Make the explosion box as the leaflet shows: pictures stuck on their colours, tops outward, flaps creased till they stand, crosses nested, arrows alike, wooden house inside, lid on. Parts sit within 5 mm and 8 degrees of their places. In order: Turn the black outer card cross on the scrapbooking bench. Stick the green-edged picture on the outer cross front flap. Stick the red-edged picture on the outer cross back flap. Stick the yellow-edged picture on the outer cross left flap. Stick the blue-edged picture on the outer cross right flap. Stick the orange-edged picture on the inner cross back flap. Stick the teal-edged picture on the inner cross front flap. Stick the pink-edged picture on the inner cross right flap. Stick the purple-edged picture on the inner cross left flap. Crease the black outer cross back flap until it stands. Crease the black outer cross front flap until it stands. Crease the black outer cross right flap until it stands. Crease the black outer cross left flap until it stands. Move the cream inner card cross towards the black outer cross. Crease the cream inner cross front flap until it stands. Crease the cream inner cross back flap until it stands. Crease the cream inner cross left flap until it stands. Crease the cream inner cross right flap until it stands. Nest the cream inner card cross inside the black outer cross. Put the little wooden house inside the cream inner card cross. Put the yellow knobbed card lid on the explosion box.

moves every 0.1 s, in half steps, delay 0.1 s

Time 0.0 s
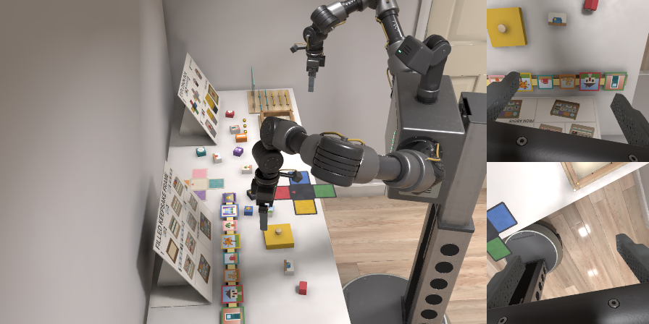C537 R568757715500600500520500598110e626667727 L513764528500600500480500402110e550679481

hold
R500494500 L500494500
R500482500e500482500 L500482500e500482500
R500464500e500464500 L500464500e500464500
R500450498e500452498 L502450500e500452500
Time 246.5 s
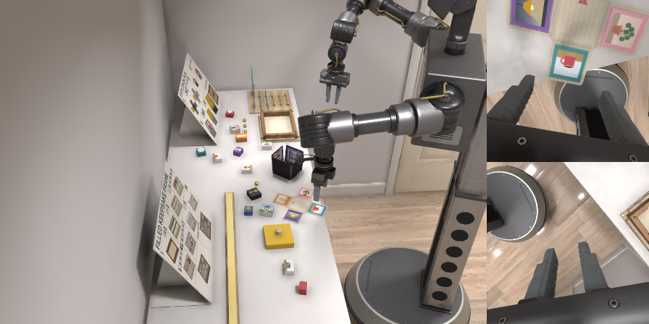C537 R588772703496599490411501546026e617681756 L566814609499600500544500590077e550709561

R448568384484500510500 L478490510
R448566384484498510500
R450566384484498510500e449576431 L500500500
R448566384484498510500e455574424
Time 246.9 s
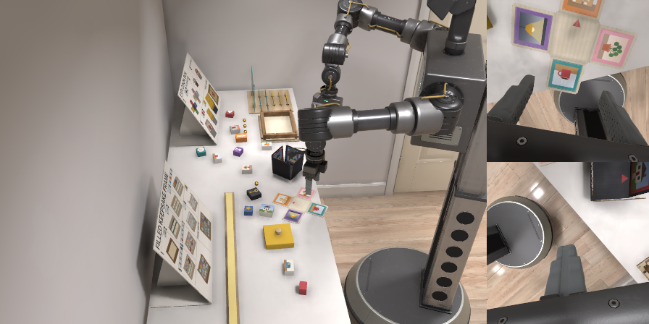C537 R576789676490597478411502545000e604695743 L559809612500600500544500590077e549707562

R449568386484500510500e464574426 Le499502498
R450566390484500510500e470574424
R452560396487498511500
R459552410489498510500
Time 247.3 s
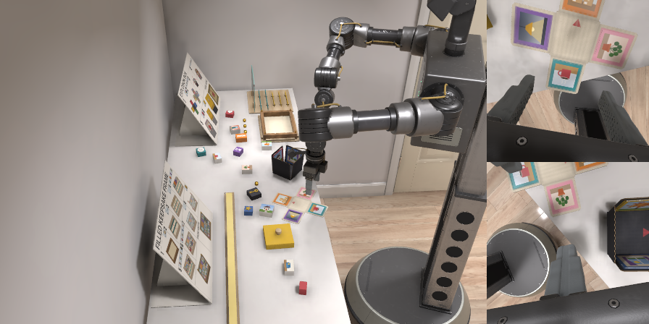C537 R565803652485593467410502545000e595711727 L559809612500600500544500590077e549707562

R469540432490500508500
R478526455493500504500
R489512479
R496504493499500503500
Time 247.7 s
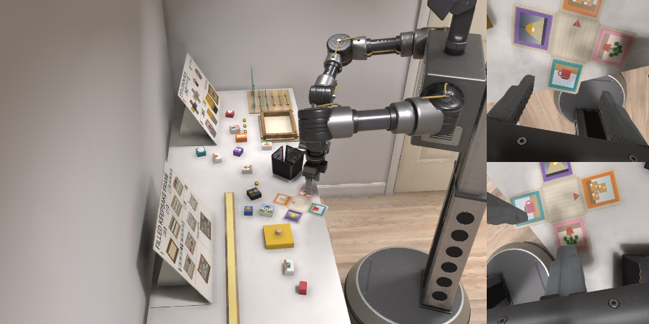C537 R559811637482590461410501544000e593721716 L559809612500600500544500590077e549707562

hold
hold
hold
R500524500 L520508491
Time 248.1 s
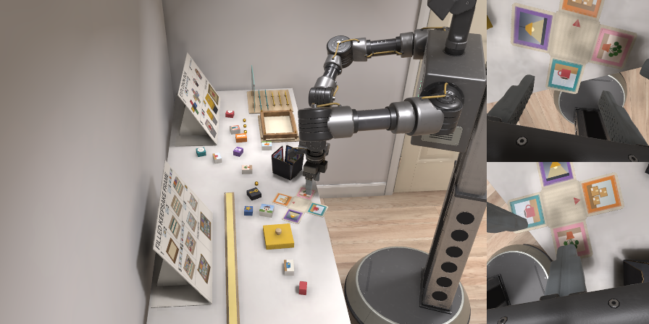C537 R558812636481590461410500544000e593722715 L559809612500600500544500590077e549707562

R498550501 L540518480
R500568500e506542485 L550534474499500498500
R501570502 L549546475
R501564502 L535556484
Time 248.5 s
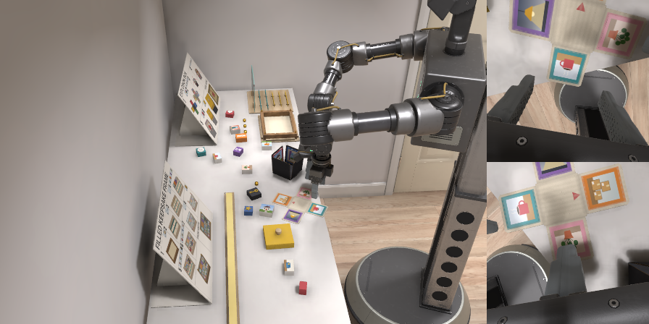C537 R558820636481590461410500544000e594728713 L566812609500600500544500590077e550710560

R499550503498498501500 L516560492
R498528501 L504562499
R501510502500500500500 L500562500
L501554502e505536509
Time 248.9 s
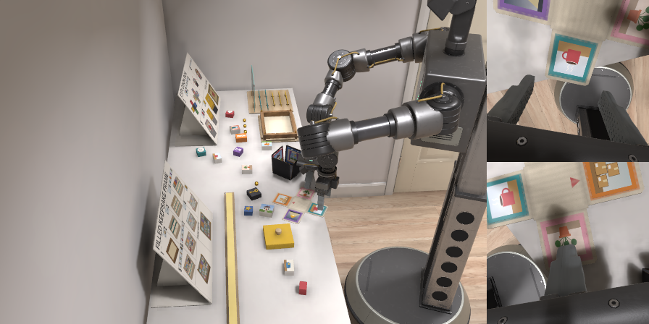C537 R558831637481590460410500543000e596735711 L570825607501600500544500590077e551721560

L502544499
L500528500
L500514500
L500506500
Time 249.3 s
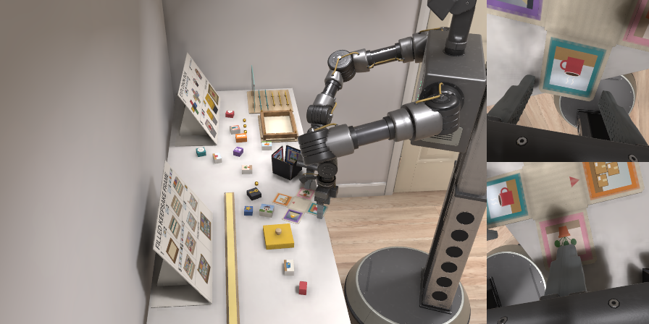C537 R558831637481590460410500543000e596735711 L570834607501600500544500590077e552727562

hold
hold
L500502500500498500486
hold
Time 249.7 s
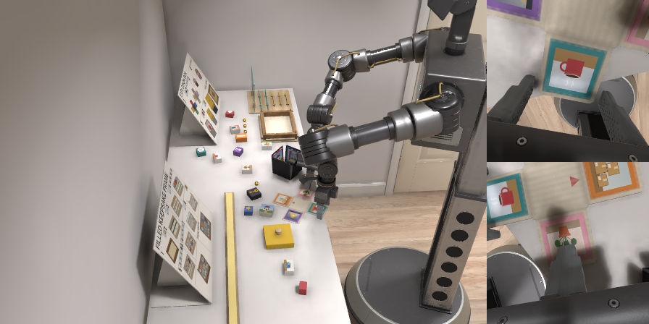C537 R558831637481590460410500543000e596735711 L570835607500600499543500590077e552728562

hold
hold
R500500500
L503502501502500499496
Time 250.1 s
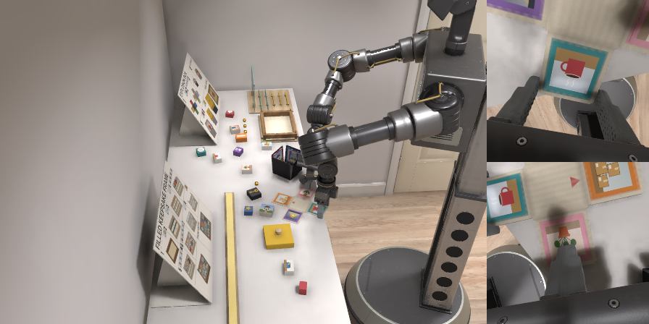C537 R558831637481590460410500543000e596735711 L570835607500600499543501590066e552728562

hold
hold
L500494500496500487500
L500486500490500476500
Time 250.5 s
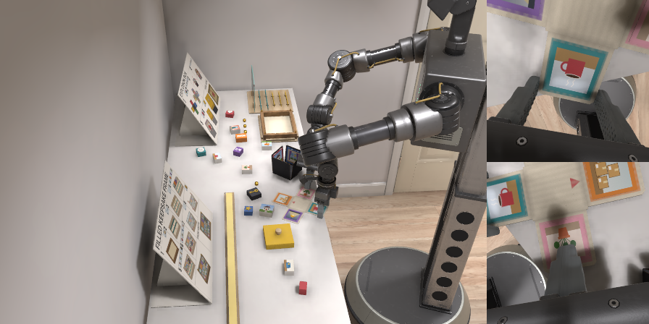C537 R558831636481590460410500543000e596735711 L570835607501600499543500590066e552728562

L496480501485500469500
L496478501482500466500
L495478504482500464500
L495478504481500462500
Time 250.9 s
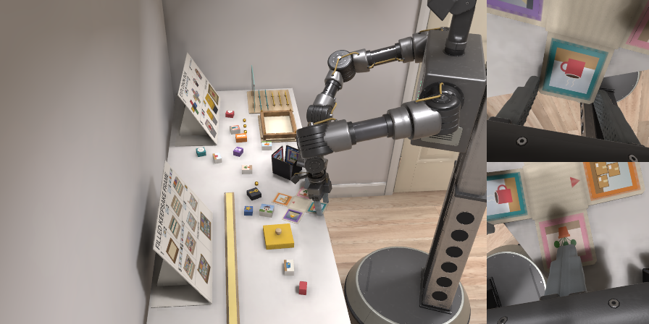C537 R558831636481590460410500543000e596735711 L570831607523597489543500590066e551725567

L495480504481500462500
L492480503482500464500
L492482503482500464500
L491482505484500465500
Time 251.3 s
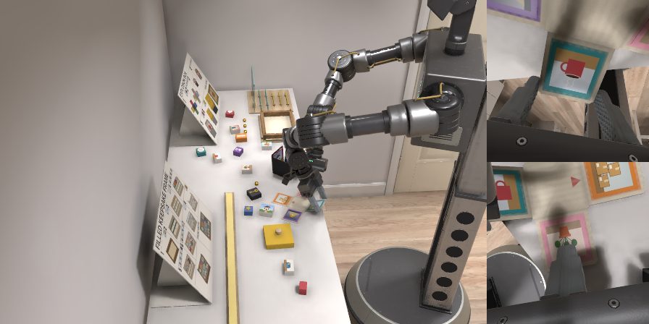C537 R558831636481590460410500543000e596735711 L568826608548585477543500590066e551725579

L496488506490500478500
hold
hold
hold
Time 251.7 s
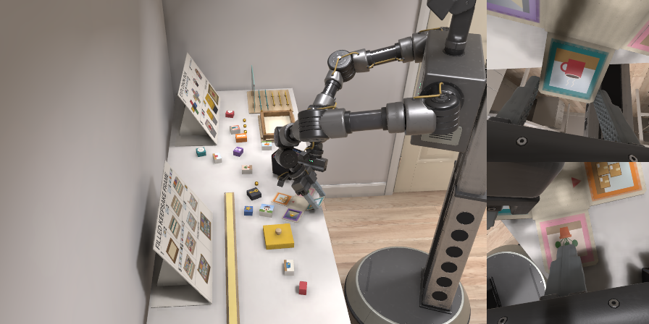C537 R558831637481590460410500543000e596735711 L567824609558576472543500590066e553727591

hold
hold
hold
L500500500499500498511
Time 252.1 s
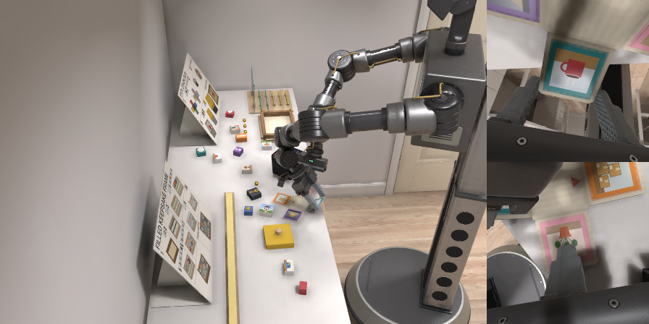C537 R558831636481590460410500543000e596735711 L567825608558577473543500590066e553727591

L500500500
hold
hold
L502500499501500502500
L505500496505500509500
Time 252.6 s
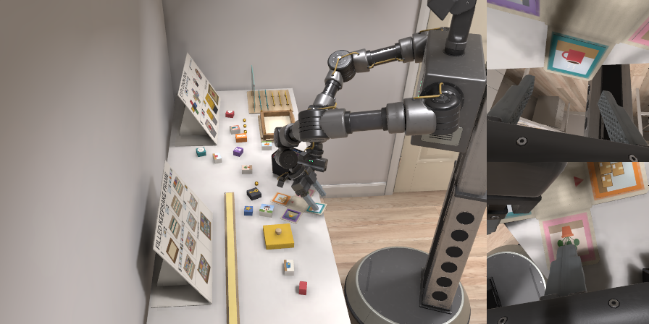C537 R558831637481590460410500543000e596735711 L567825608559576472543500590077e553728592

L508500491508500518500
L512500485515500531500
L516498484520500540500e485468400
L520496483524500547500
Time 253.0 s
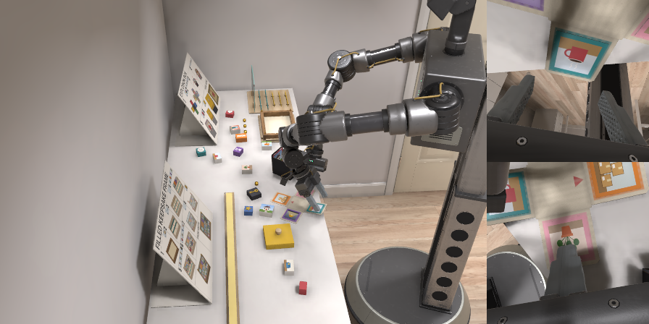C537 R558831637481590460410500543000e596735711 L569825607548584476543500590077e551724580

L522494484525500549500
L520494485522500547500
L516494486520500542500
L511496490517500530500
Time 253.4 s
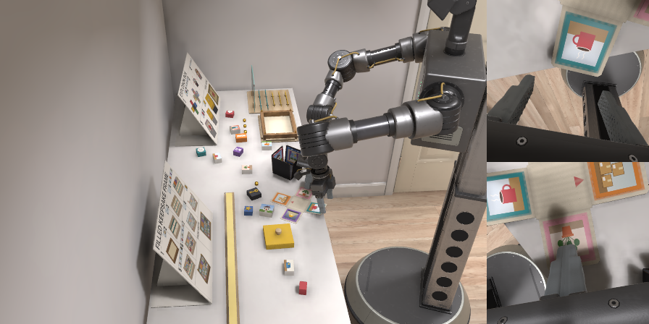C537 R558831636481590460410500543000e596735711 L573824603517598491543500590077e550720561

L508498493511500520500
L505498496506500511500
L501500497501500504500
L500500500
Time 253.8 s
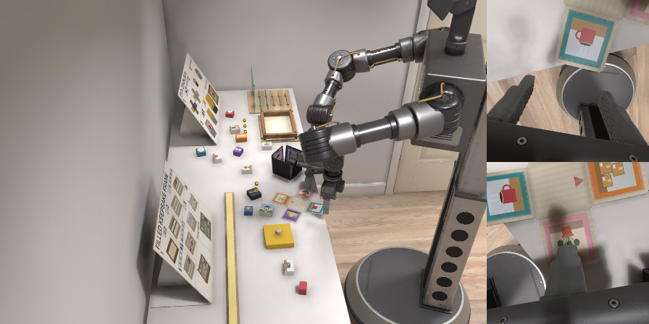C537 R558831636481590460410500543000e596735711 L575823602501600500543500590077e551721555

hold
hold
R498502501 L498520501500502500460
R496504501500502500500 L496542499500504500460
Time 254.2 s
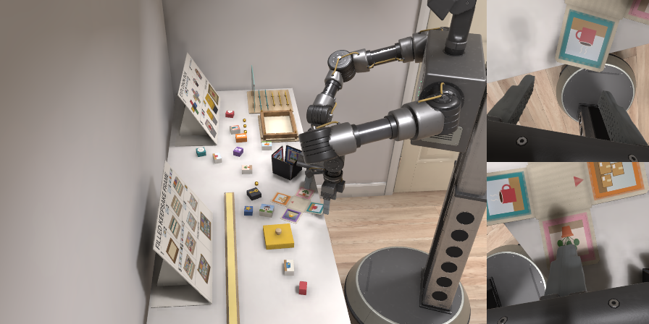C537 R558831637481590460410500543000e596735711 L575823602500600500543500590077e551721555

R496506501 L496552499500502500460
R496506501500502500500 L498546501
R499504503 L500528500
L500510500
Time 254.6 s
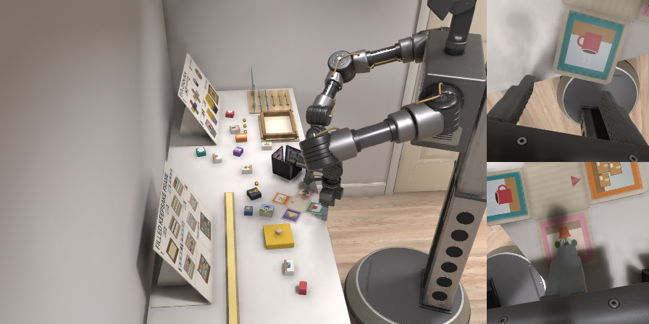C537 R557832637481590460410500544000e596736710 L574832601501600500544500590077e553728555

hold
R500500500 L500500500500500500460
L493500504500500500471
L487500506
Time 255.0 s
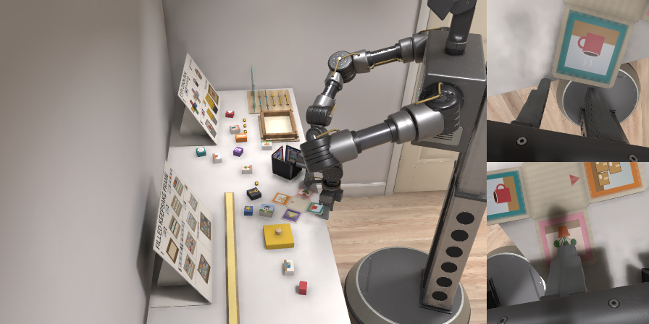C537 R557832637481590461410500544000e596736711 L574834601500600500544500590035e553729555

R500508500 L489498506
R500514500 L493494504
L491480505
L485464507e492464507
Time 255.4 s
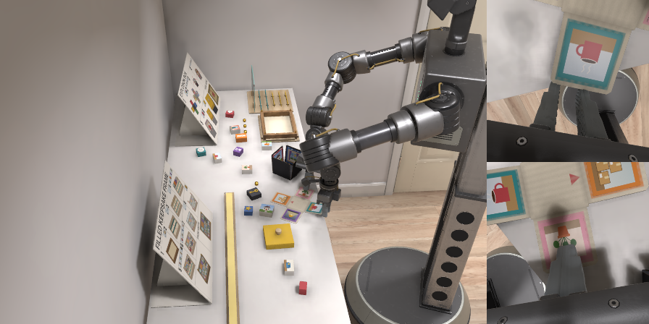C537 R557833637480590460410500544000e596737710 L572833602500600500544500590020e553728556

L477456512e490456508
L470458517e492460507
L457468523e494472508
L446478527e495478516
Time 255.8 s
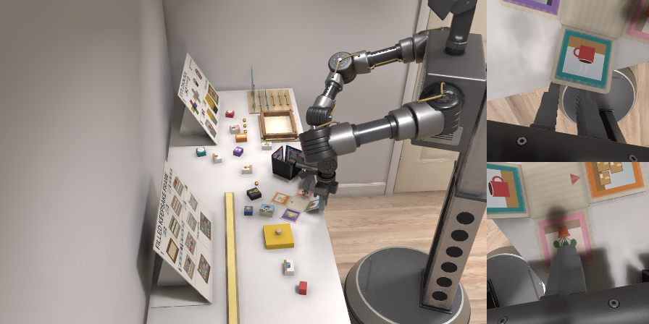C537 R557833637480590460410500544000e596737710 L568825604500600500544500590020e551721557

L446484527
L450484526
L451492525
L451504523
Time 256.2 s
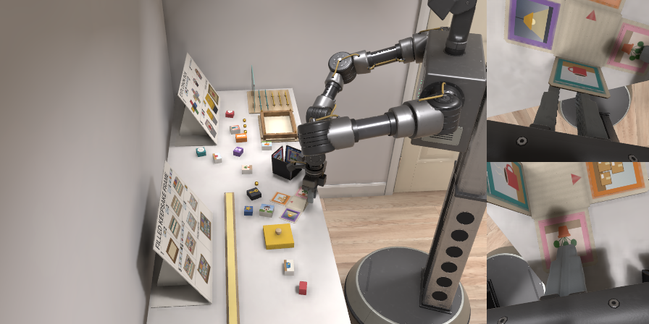C537 R557833637480590460410500544000e596737710 L558821610500600500544500590020e550717560

L453518522
L456526521
L468528517
L479528511
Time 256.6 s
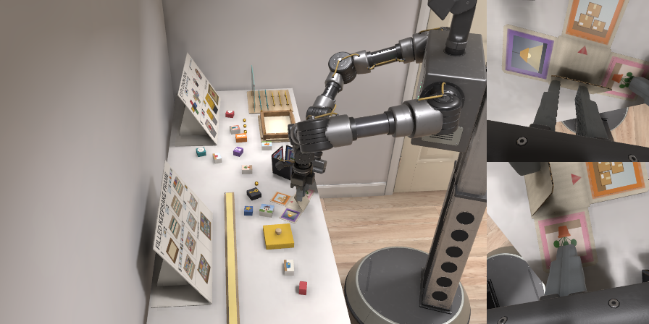C537 R557833637480590460410500544000e596737710 L548824614501600500544500590020e550718565

L487520504
L492512503
L496506501
hold
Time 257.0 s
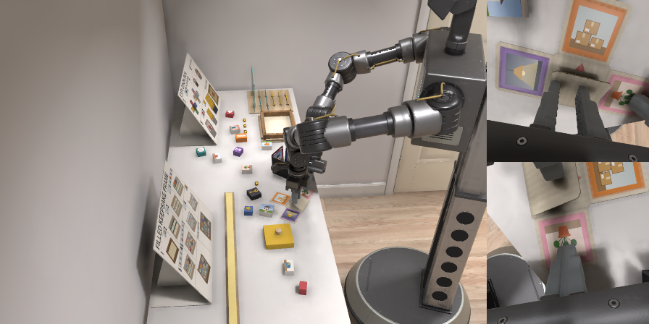C537 R557833637480590460410500544000e596737710 L545828616501600500544500590020e550721568

hold
hold
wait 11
L496500501500502500500
L494500502500504500500
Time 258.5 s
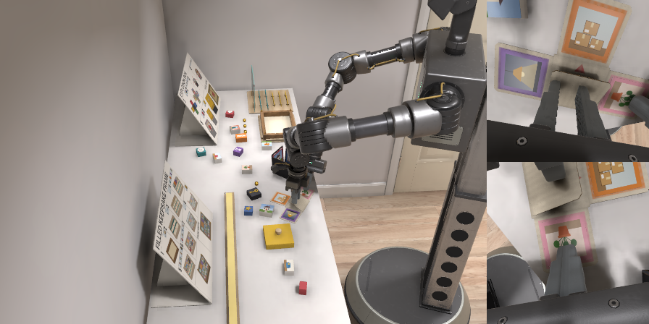C537 R557833637480590460410500544000e596737710 L545828616500600500544500590020e550722568

L496502501500504500500
L498502501
hold
hold
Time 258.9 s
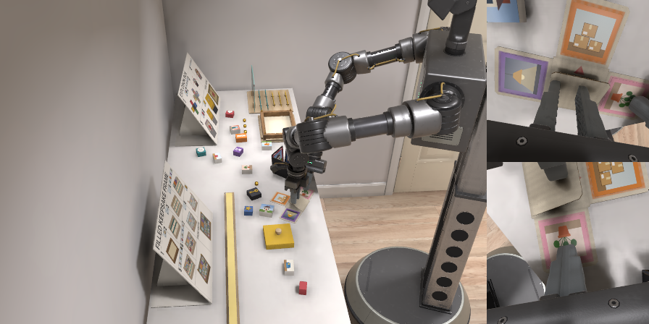C537 R557833637480590460410500544000e596737710 L544828616500600500546500589020e550722568

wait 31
L500498500
L504486499
L509474495
L516462490
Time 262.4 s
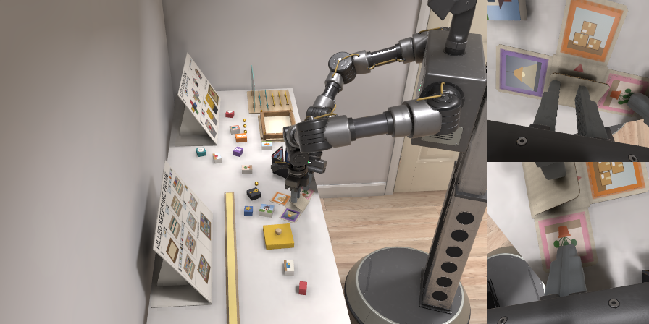C537 R557833637480590460410500544000e596737710 L545826616500600500546500589020e550721568

L520454489501500502500
L513460494504500507500
L504472499508500516500e500478475
L498482501511500520500e502486474
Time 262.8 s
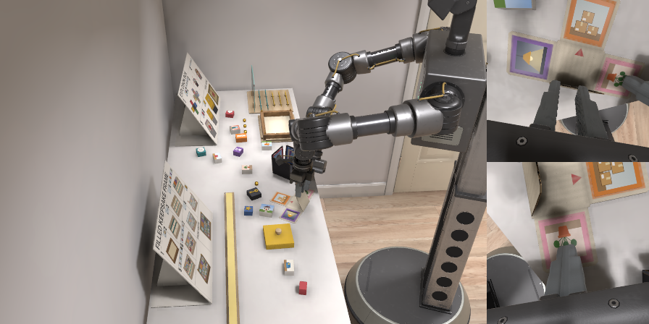C537 R557833637480590460410500544000e596737710 L548818614496600502546500589020e550715563

L496484501511500520500e502490476
L498492501506500513500
L500502500
L502510499
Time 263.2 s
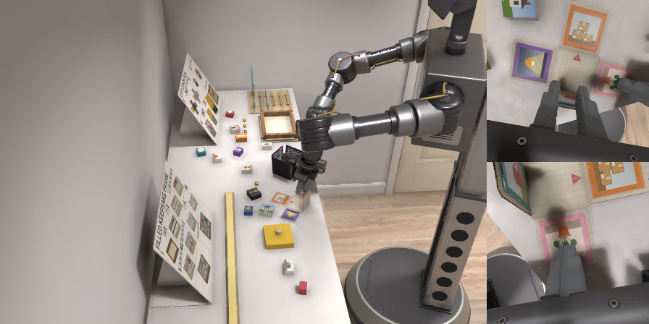C537 R557833637480590460410500544000e596737710 L548816615485598508546500589020e550713559

L505512496
L514508491
L519502487
L516500490
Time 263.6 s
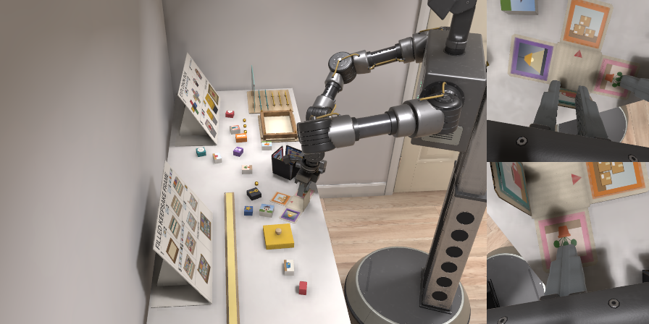C537 R557833637480590460410500544000e596737710 L550817613485599508546500589020e550715558

L509498495
R503494501 L502486499
R503482501 L498474501
R498482501 L498478501
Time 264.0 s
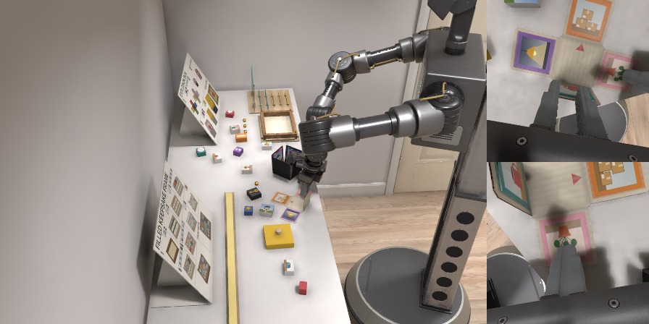C537 R557832637481590461410500544000e596737710 L551815612485599508546500589020e550714557

R500492500
hold
hold
hold
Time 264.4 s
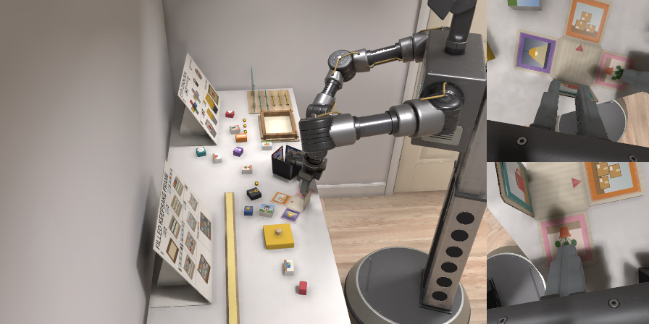C537 R557831637481590461410500544000e596735711 L551813612485599508546500589020e550712557

L480496515
L456490532
L428484550
L410482560499500498540
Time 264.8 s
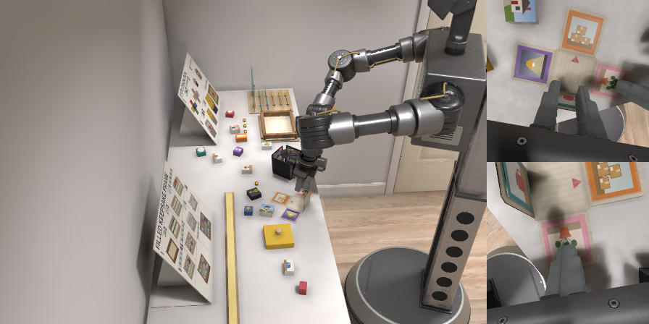C537 R557831637481590461410500544000e596735711 L545812617485599508546500589020e550711559

L409484560494500489540e496484575
L421486552490500482540e498486594
R500498500 L451488536489500480540
L477492518492500484533
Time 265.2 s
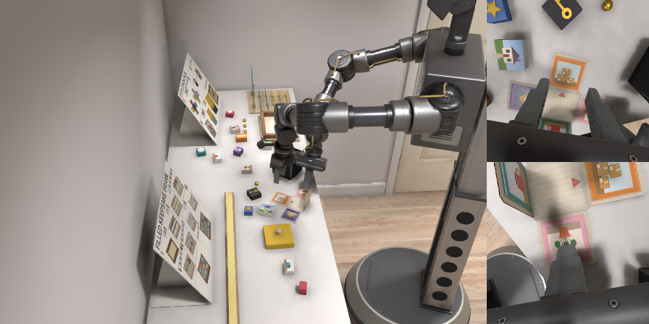C537 R557831637481590461410500544000e596735711 L528809628494600503546500589051e549709574

L493496504497500491500
hold
hold
hold
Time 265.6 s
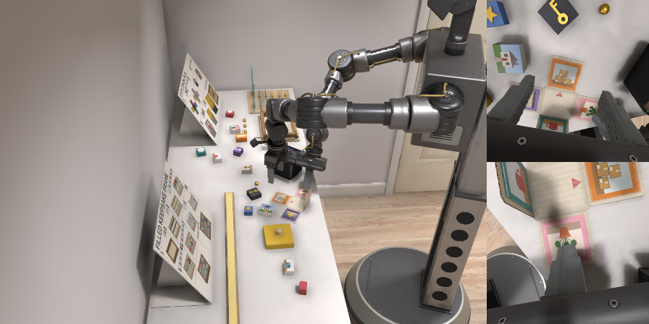C537 R557830637481590461410500544000e596735711 L526808629501600501546499589077e549709581

hold
L500524500498500501500
L502550499
L502568499
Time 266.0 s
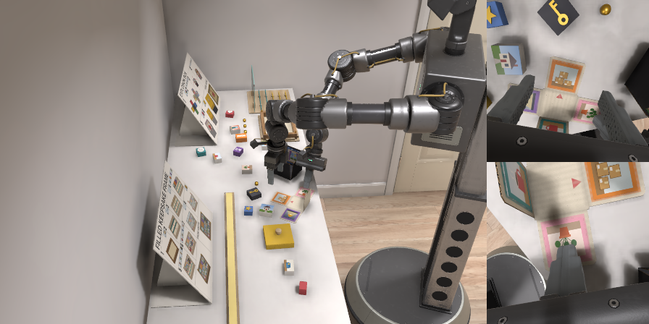C537 R557830637481590460410500544000e596735711 L526811629500600500546500589077e549710582

L501570502
L500572500
L500566500
L502556499
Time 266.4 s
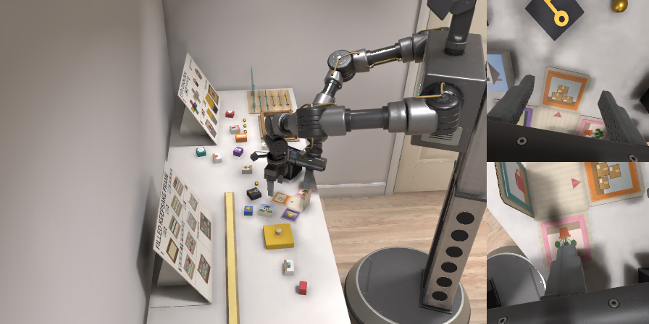C537 R557830637481590461410500544000e596735711 L526826629501600500546500589077e551720585

L502546499
L500530500
L501516502
L500506500
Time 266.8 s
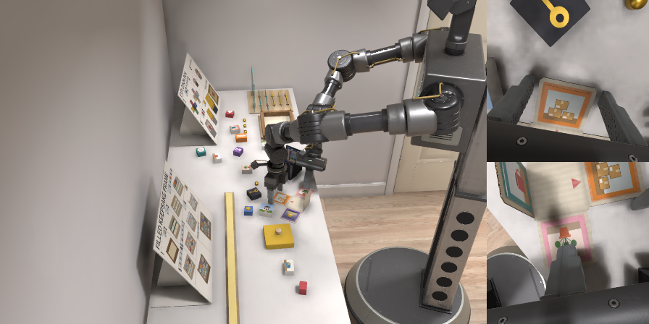C537 R557830637481590461410500544000e596735711 L526835629500600500546500589077e553728588

hold
hold
L500504500500500500487
hold
hold
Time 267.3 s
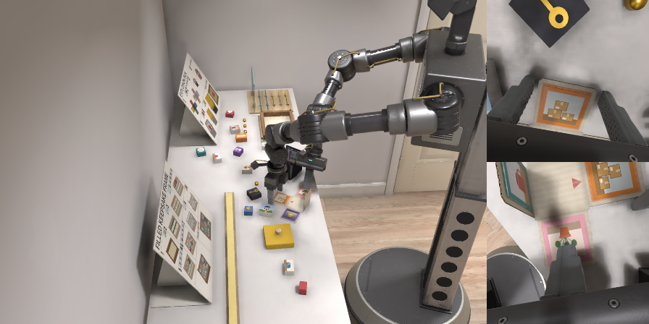C537 R557830637481590460410500544000e596735711 L526835629500600500546500589077e553728588

hold
L501504497
hold
L501504497500500500496
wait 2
L501496497504500511500
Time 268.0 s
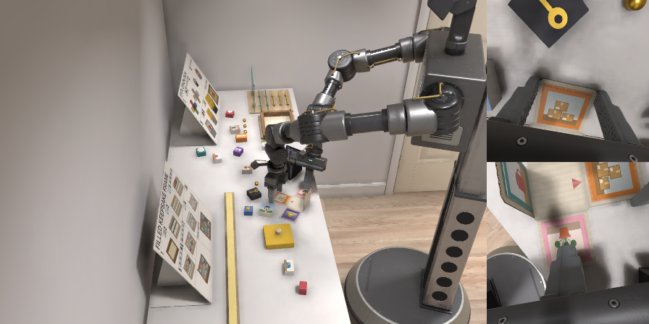C537 R557830637481590460410500544000e596735711 L526835630500600500546500589066e553728588

L501488497510500522500
L501480497517500530500
L504478499520500533500
L506478498520500535500
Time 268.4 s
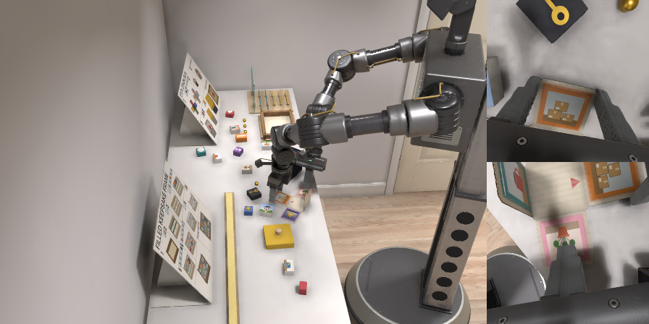C537 R557830637481590460410500544000e596735711 L526833629487599506546501589066e551726579

L506478498520500535500e499494441
L508480497518500536500
L508480497519502538500
L511484496521502537500
